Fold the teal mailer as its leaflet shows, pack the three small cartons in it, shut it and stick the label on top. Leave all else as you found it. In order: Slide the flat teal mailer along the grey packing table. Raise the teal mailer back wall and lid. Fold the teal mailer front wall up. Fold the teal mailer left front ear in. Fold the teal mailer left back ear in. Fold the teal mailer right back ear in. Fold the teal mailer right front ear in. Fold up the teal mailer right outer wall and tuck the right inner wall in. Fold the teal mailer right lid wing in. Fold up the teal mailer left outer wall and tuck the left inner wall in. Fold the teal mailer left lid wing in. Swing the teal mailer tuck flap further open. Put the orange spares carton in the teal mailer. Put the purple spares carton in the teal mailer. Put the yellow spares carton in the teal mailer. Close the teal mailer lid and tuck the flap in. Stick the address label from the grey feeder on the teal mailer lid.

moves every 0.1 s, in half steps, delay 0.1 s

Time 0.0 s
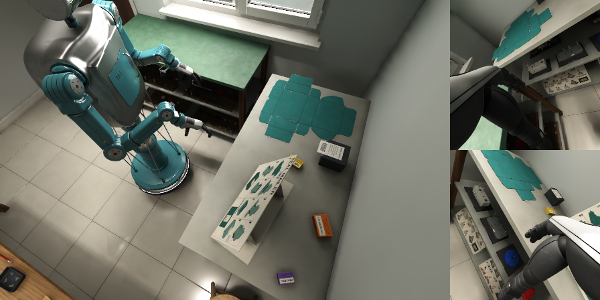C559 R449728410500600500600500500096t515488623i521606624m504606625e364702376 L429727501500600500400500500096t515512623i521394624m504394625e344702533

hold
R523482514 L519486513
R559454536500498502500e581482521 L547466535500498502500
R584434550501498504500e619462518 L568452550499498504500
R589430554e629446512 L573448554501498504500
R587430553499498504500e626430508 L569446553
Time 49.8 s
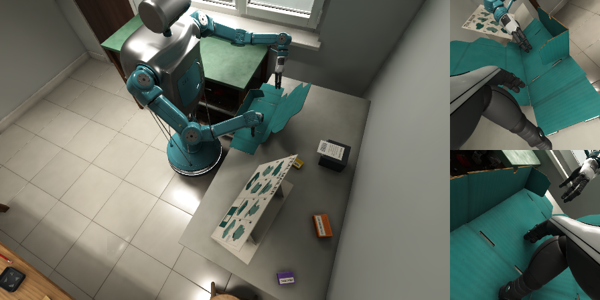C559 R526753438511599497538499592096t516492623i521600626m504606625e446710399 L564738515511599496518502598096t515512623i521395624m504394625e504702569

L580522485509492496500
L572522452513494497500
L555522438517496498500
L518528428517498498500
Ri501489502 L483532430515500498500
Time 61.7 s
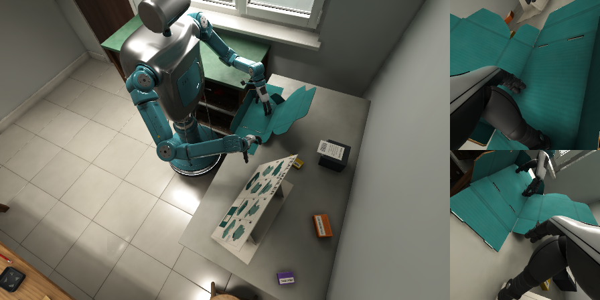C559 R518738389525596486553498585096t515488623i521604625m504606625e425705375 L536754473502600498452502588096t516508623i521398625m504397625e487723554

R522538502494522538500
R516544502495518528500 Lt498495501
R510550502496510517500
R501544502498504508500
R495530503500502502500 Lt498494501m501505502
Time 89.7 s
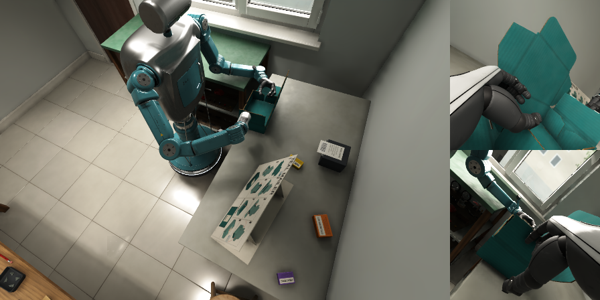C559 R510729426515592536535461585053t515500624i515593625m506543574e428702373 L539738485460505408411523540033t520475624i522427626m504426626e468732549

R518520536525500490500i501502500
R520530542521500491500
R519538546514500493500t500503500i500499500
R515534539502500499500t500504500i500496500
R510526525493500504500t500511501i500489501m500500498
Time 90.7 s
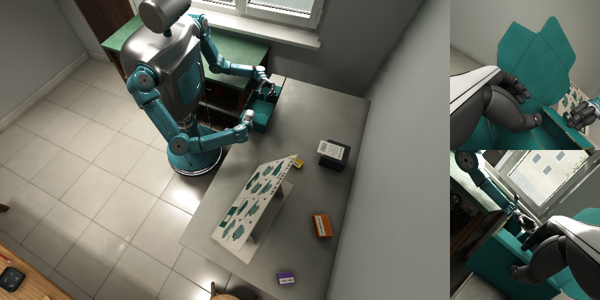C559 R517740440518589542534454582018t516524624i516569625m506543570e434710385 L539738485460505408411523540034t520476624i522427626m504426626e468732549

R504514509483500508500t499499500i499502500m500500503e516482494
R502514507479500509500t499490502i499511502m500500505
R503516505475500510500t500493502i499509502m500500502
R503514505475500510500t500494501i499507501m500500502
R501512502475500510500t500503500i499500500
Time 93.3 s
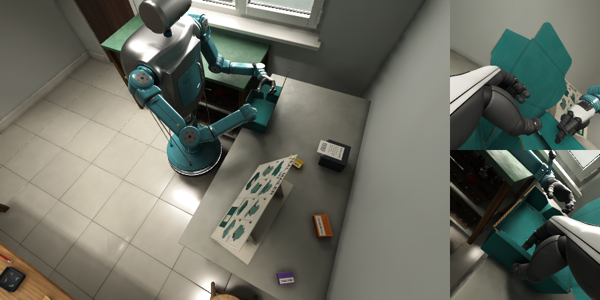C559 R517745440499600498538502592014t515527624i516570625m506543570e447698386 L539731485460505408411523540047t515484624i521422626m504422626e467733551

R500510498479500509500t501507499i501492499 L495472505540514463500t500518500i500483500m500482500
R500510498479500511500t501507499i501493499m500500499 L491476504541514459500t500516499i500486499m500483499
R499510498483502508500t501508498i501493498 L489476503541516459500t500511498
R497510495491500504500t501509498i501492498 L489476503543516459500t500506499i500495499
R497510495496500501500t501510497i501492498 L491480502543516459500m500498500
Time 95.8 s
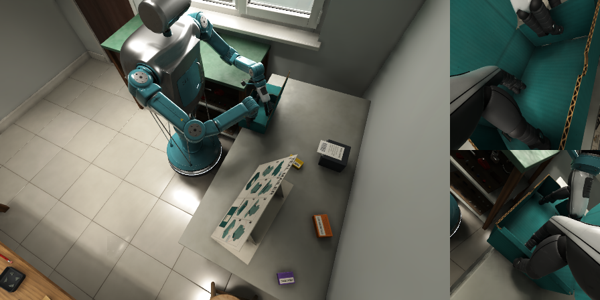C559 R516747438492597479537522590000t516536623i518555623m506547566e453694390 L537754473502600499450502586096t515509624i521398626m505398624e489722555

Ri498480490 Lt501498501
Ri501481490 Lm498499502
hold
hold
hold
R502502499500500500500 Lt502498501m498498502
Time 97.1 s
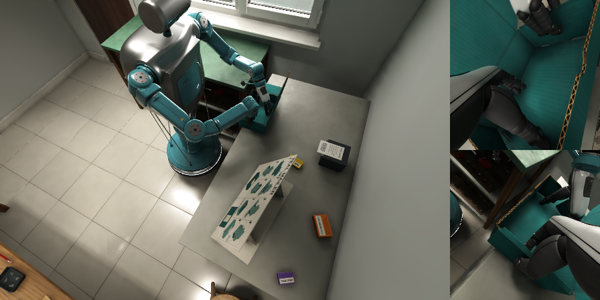C559 R516747438491597478537523590000t516536623i516556623m506547565e453694390 L537754473503600498450503587095t515509624i521398626m504399626e488722555

Rt500499500i500501500
Rt500501500
Rt500500499 Lt502497501m498497501
R502494499509500498500t500499499i500501499
R501478496520502493500
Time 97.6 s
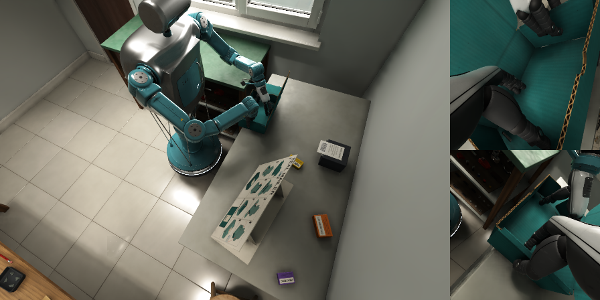C559 R516746439492597479537522590004t516534623i516558624m506547565e453694390 L537754473503600498450503587095t515509624i521398626m504398625e488722555

R501464494525502490500
R502458492526500488500 Lm498496501
R500458492525500490500t500500501i500502501m500496508
R500458492527500490500t501507499i501496499m500496506
R498468485527500490500t501512497i501492498m500498502
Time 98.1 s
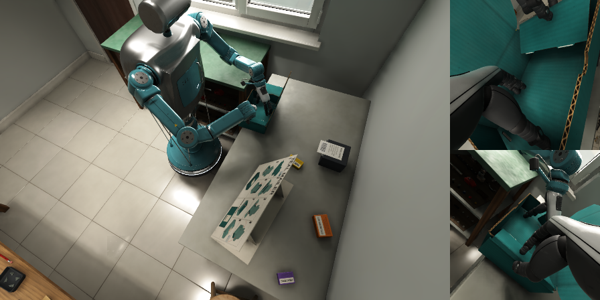C559 R516736438501600502539498592007t515532623i516563624m506545569e446696383 L537753473503600498450503587095t515508624i521398626m504398626e488722555

R497488472527500490500t500506499i500496499m500500498
R497506470520500493500t500503500i500498500 Lm498496500
R500518484509500496500t500502500i500498500m500500499
R501526496t500503499i500496499m500500498
R502532500t499490502i498508503m500500502
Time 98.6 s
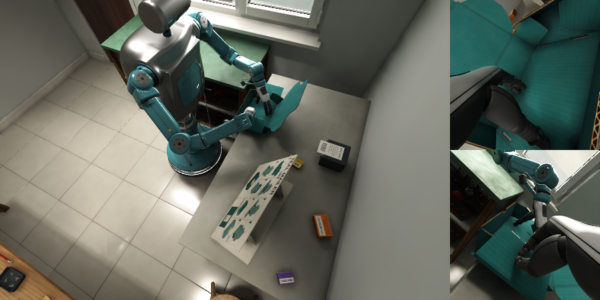C559 R515734434509598519538479590000t516541622i517555622m506544569e438700379 L537754473502600498450503587095t515508624i521398626m504398625e488722555

R502534500t499489503i497512505 Lt503498501
R500534498i497516506
Ri497517506m500500502
Ri497516504m500500502 Lt503499500
Ri498509502m500500502
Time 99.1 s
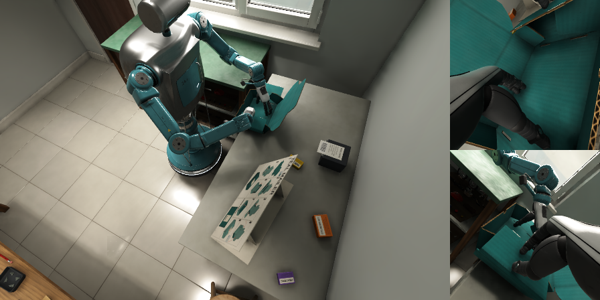C559 R515734434509597521537477590008t515532624i515567627m506544571e438701379 L537754474502600499450502587095t515507624i521398626m504397625e489722555

Ri499503500m500500502 Lm499497501
Rt500494502i499500500m500500502 Lt503500500m499497501
Rt500491502i500496499 Lt505500500
R502532499t499490502i500494499 Lt503500500
R502538499t499489503i500493499 Lt504500500
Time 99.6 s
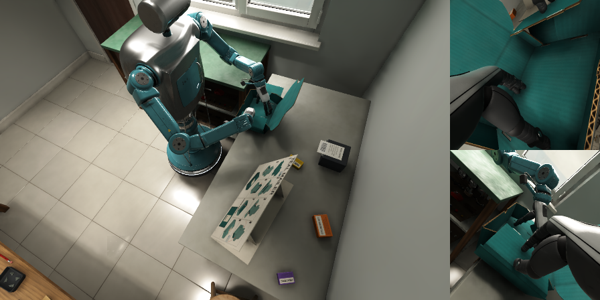C559 R515735434509597521537477590007t516536623i514572627m506544574e438701379 L537754474502600499450502587096t515508624i521398626m504397625e489722555

R502542499t499489503i501492499
Ri501491498 Lm498498502
R501544496t499490502i501491498
Rt498491501i501492498
Ri501493499 Lt504499501
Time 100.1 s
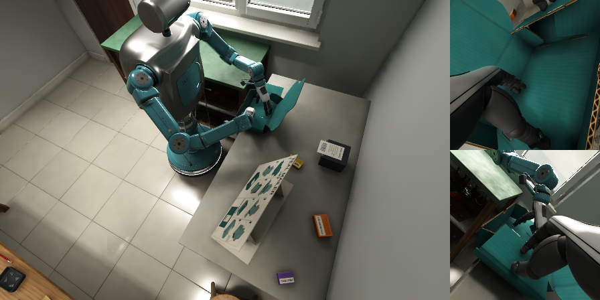C559 R515734434510597521537477590010t517529625i515565625m506544574e438701379 L537753474503600498450503587096t515508624i521398626m504398626e489722555

Ri501493499
Lm499498500
Rt497497500
hold
Rt498501500
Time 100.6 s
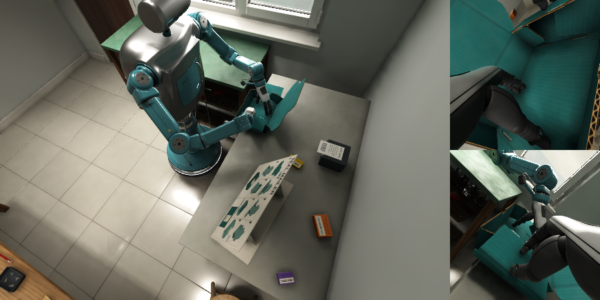C559 R515734435510597522537476590014t515524625i515564625m506544574e438701379 L537754474503600498450503587095t515508624i521398626m504397625e489722555

R499538496495500505500t498499500i501498500
R501516496495500503500
R502496499498500501500t498496499i500502500
R499488498502500500500t499497499i500502500 Lm498498501
R497482495506502500500t501500499i499504500
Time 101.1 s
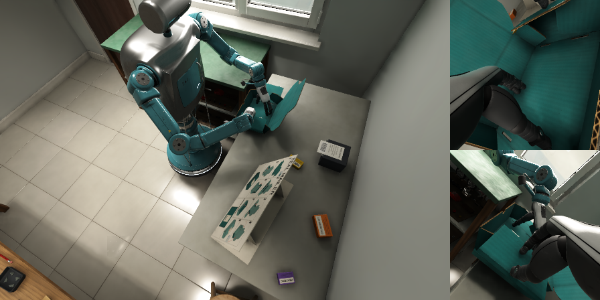C559 R515734434510597522538476589016t513523625i516564625m506544574e438701379 L537754473502600498450503587096t516509624i521398626m505398625e489722555

R496484493509502498500t502499500i500507500
R496486493509502498500
R497494495507502498500t501496500i500508500 Lt502499501
R501502494507502498500t500497500i499504500
R501506496507500498500t500495500i500506500 Lm498497501
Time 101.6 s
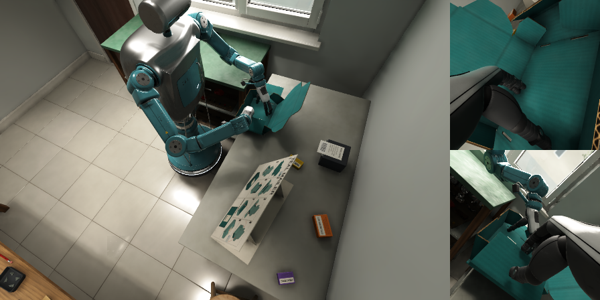C559 R514730433513595528539469587023t515520624i515573625m506544574e434702377 L537754473502600498450503587096t516509624i521398626m504398625e489722555

R501506496506500500500i500503500
R501504494507500498500t500494500i500506500
R501504494507500498500t500497500i500503500
R500506494507500498500t500494500i500506500 Lt504499501
R501506494507500498500t500497500i500503500 Lt503498501
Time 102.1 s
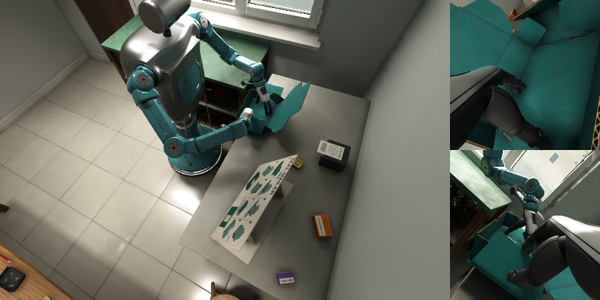C559 R513730432515593534538462585032t515514624i515580625m506544574e432704377 L537754473502600498450503587096t515509624i521398626m504398625e488722555

R501504496507500498500t500494500i500506500 Lt502498501
R501504496505500497500t500497500i500502500
R500506494505500497500t500494500i500506500
R501506494507500498500t500497500i500502500e493502496 Lm498496501
R501506494507500498500t500494500i500506500 Lt502498501
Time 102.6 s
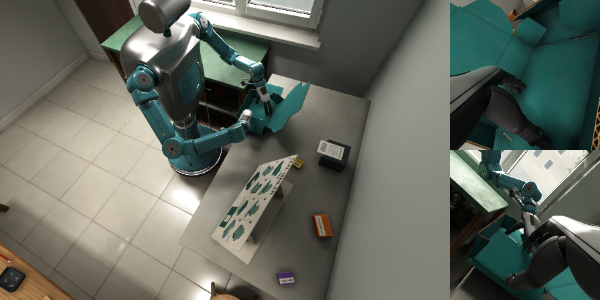C559 R513731431518590539537457582043t515507624i515587625m506544574e430706377 L537754473502600498450503587096t516509624i521398626m504398625e489722555

R501504496507500498500t500497500i500502500
R501504496507500498500t500493500i500507500
R501506494509500498500t500497500i500503500
R501512494514500495500t500494500i500506500
R501518496518500492500t500497500i500503500
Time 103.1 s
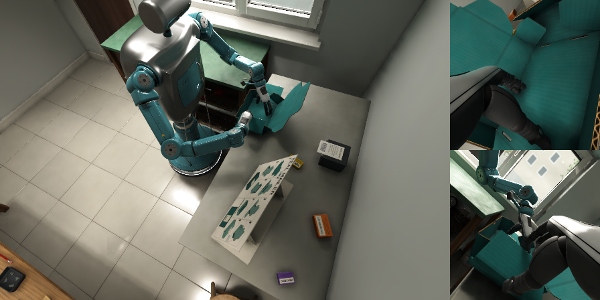C559 R512731430521586546535450579053t515501624i515593625m506544574e428707377 L537754473502600498450503587095t515508624i521398626m504398625e488722555

R499522496521500491500t500494500i500505500 Lt502498500
R501520496518500492500
R502512499512500495500
hold
R502502499 Lt501499500
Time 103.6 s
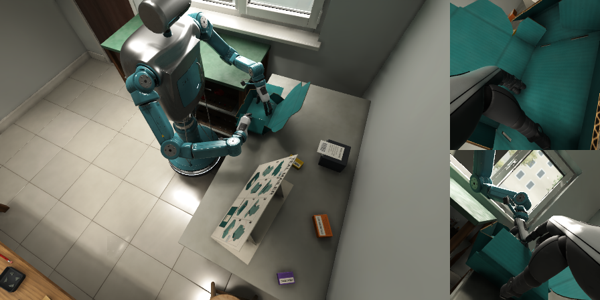C559 R512735430526577558531436570062t515494624i515599625m506544574e425713381 L537754473503600498450503587095t515508624i521398626m504398625e488722555

Lt501501499
Lt503504499
Lt500505498m498495501
R502504499 Lt499504498
Lt498503498
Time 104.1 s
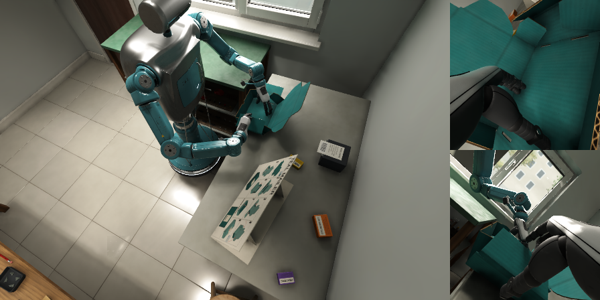C559 R512735430526577558531436571062t515494624i515599625m506544574e425713381 L537754473503600497450504587096t515510623i521398626m504399625e488723555

Lt502502499
Lt502502499
Lt504502499
hold
L501494504t502500500m498494500
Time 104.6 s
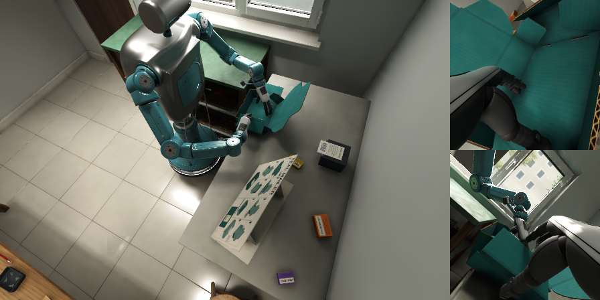C559 R512735430526577558531436571062t515494624i515599625m506544574e425713381 L537754473503600497450504586096t516511621i521398626m504398625e488723556

L501452504506498508500t502499501
R502502499 L508410508489494518500t500501502i500496499m499494500
L510396517469486531500t497501502m501499500
L514412524457482541500t499501501m502501500
L520436526451480545500t499500500
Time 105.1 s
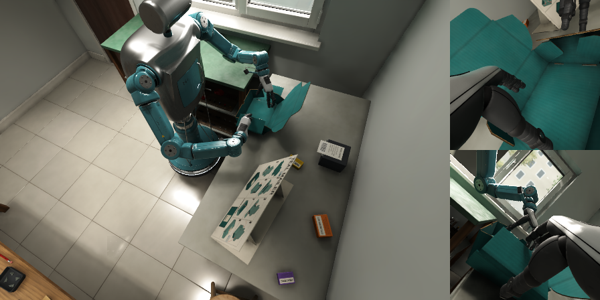C559 R512735429526577558532436571062t515494624i515599625m506544574e425713381 L538736476487598484443506582096t516513623i521396625m503391626e492719556

L524458527449478547500m501502500
L527478525449478547500t499499500i500499500m500502500
L527490525447478546500t499498501m500502500e465524491
L525494525447478546500m500502500
L517504521447478546500
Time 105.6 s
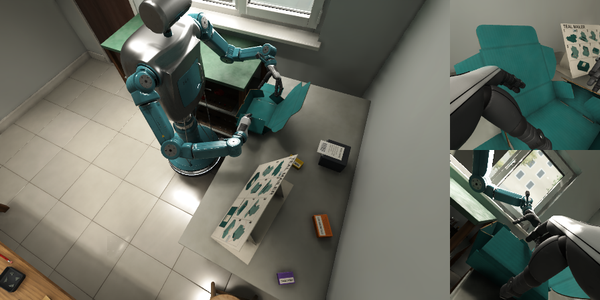C559 R513735429526577558532437571062t515494624i515599625m506544574e425713382 L543726481459566437424513564096t515512623i521395625m504394625e487722559

L510516517449478547500
L505524514448478549500
L501526511449478547500
L500528506463484532500
L498532501484494514500
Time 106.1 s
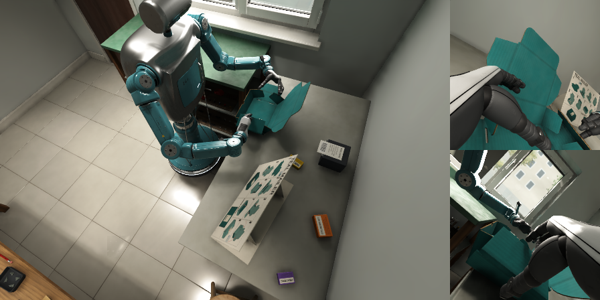C559 R512735429526577558532437571062t515494624i515599625m506544574e425713382 L545729484458510410410502543096t515510624i521395625m504395625e475730552

L496528501
L494522500
L487512503502500500500
L482504506503500503500
L479502509502500500500
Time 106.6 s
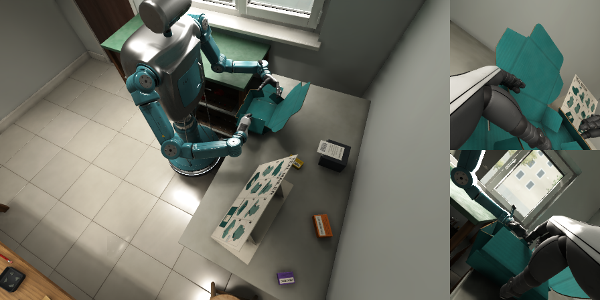C559 R513735429526577558532437571062t515494624i515599625m506544574e425713382 L543734484459505409409500541096t515510624i521395625m504395625e471731549

L477508511499500498500i500501501m500501500
L477512511497500495500
L479514509496500491500t500497501i500503501
L486512507t500496501i500501500
L496510501499500498500t500492502i500502500m498502500
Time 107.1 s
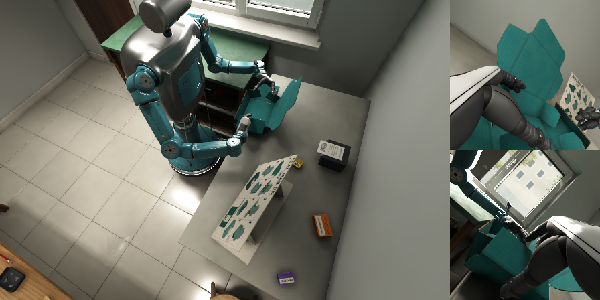C559 R512735429526577558532437571062t515494624i515599625m506544574e425713382 L538736487459505409409506541096t515509624i521398626m506396625e465733551

Lt500489502i500504501m498503500
Lt499488502i500504501m498504501
L503506497
Lt499494500m498503500
Lt499497500m498502500
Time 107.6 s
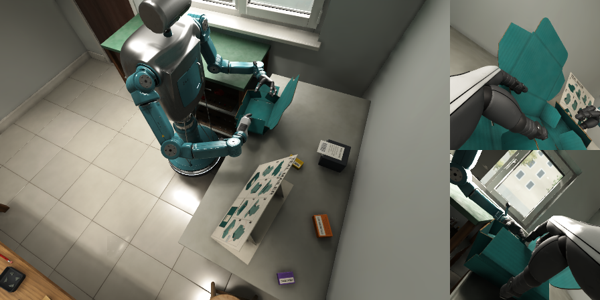C559 R512735429526577558532437571062t515494624i515599625m506544574e425713382 L538736487459505409409507541077t516495627i521407628m506400626e465733550

L502506499t499498500i500499500
L503506497500502500500t499498500i500500499m498502500
hold
L501506496
L503506497500500502500t499498499i500501500m498502500
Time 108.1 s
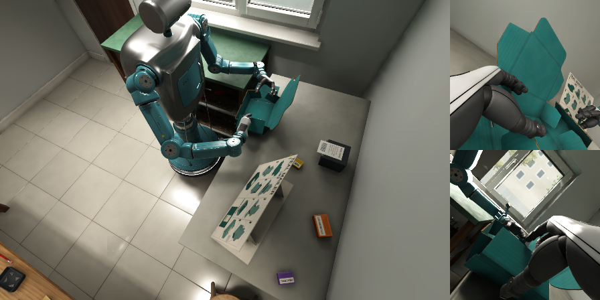C559 R512735429526577558532437571062t515494624i515599625m506544574e425713382 L538736487459506409409508541072t516492627i521408627m506402626e466733550

L503508497500500500500
L502508499500500500500t499498499i500502500m498502500
L502508499t499497500i500503500m498503500
L502508499500500500500t499497499i500504499m498504500
L501508496499500498500t499497499m498504500
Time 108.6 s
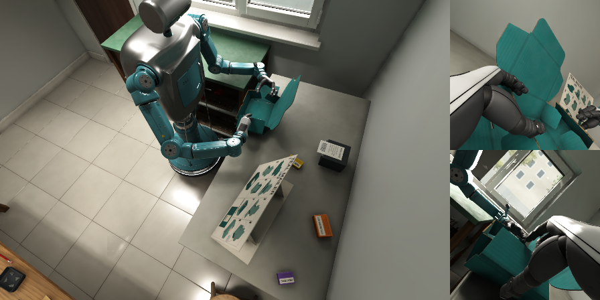C559 R512735429526577558532437571062t515494624i515599625m506544574e425713382 L539736486459506409409510541066t517488626i521410627m507405626e466733549

L503510497497500495500t499497499i500503499m498505500
L503512497496500493500t499494498i500506499m498508499e508498502
L502512499496500491500t498494498i500507499m498509499e509498506
L500514498496500491500t498493498i500508499m498509499e508498500
L500514498496500491500t498494499i500508499m498509500
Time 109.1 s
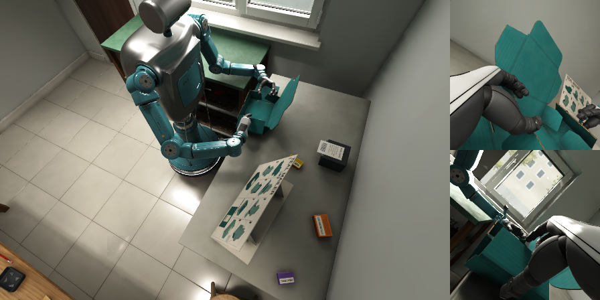C559 R512735429526577558532437571062t515494624i515599625m506544574e425713382 L539737486460506409411519540047t518478623i521419625m506414625e468733549

L500512498498502493500t498495500i500507500m498508500
Lt497496500i500506500m498507500
L500508500500500502500t498496500i500505500m498506500
L500506500i500505500m498506500
Lt499500500
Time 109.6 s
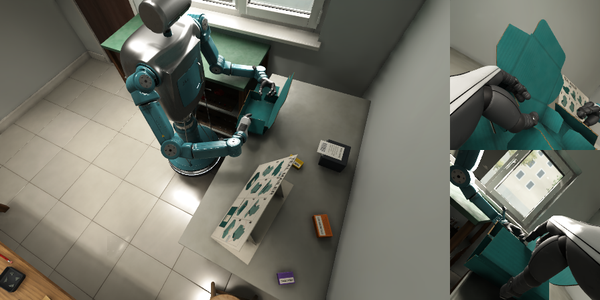C559 R512735429526577558532437571062t515494624i515599625m506544574e425713382 L539738485460505409412525540029t517470623i521429625m506424625e469732548

Lt499504501i500501500m498504500
Lt499506501i500498500m499502500
Lt499506501m499501500
Lt499506501i500497500m499500500
Lt498506501
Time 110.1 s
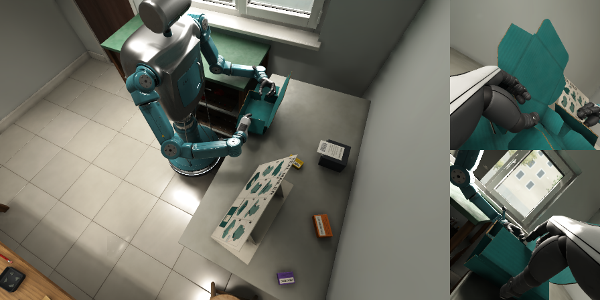C559 R512735429526577558532436571062t515494624i515599625m506544574e425713382 L539738485460505409412525540029t517472623i521429625m505427625e469732548

Lt498506501m499499500
Li500499500
Lt498506500
L500508500
hold
L500510500t497505501
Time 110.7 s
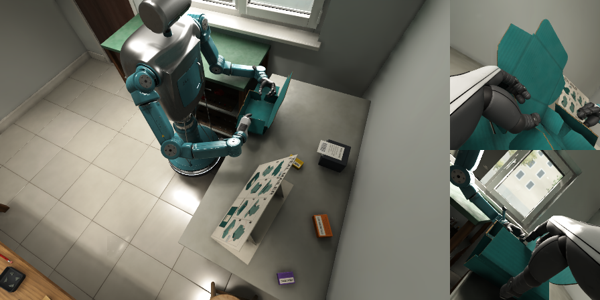C559 R512735429526577558532436571062t515494624i515599625m506544574e425713382 L539738485460505409412524540033t518474623i521427625m506426625e469732548

R502500500500498500500t500503500i500498500 L500514500
R505502505502496500500t500504501i500495501m500500499
R508504510504492499500t500502500i500498500m499500500 L498516501
R509504515504490499500t500501500i500498500m499500500
R509504515502492499500t500505501i500495501m500500499
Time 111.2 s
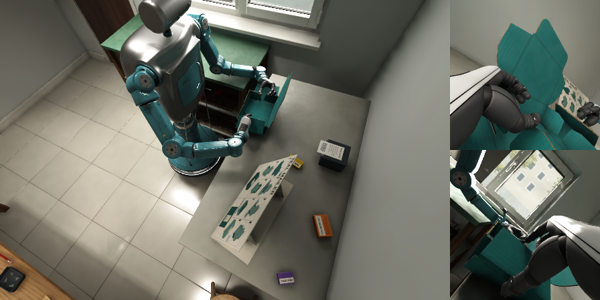C559 R513735431525576560529435570058t515497625i515595626m506544574e427713383 L539739485460505409412525540032t518473624i521427625m506426625e469732547

R512502524491496504500t500503500i500498500m501500500
R514504533480498507500t500502500i500498500
R513508530478500507500t500506500i500495500m500500498
R509514523484500506500t500508501i500492501m500500497
R508516518486500505500t501512501i501489501m500500497
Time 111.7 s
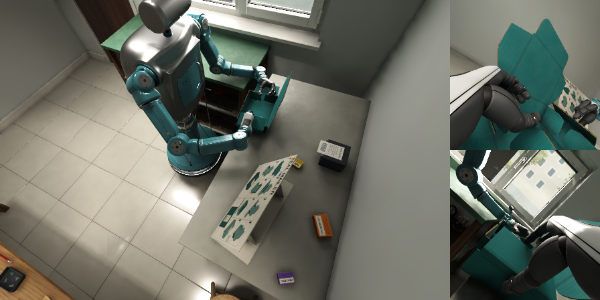C559 R516737437519583553528444578053t515500625i515591626m507544574e433711385 L539739485460505409412525540031t519473624i521427625m506426625e469732547

R506516516489500503500t501512501i501489500m500500497
R506510510493500502500m500500497
R503506505t500515500i500490499m500500497
Rt500516500m500500497
Rt500517500i500490500m500500497
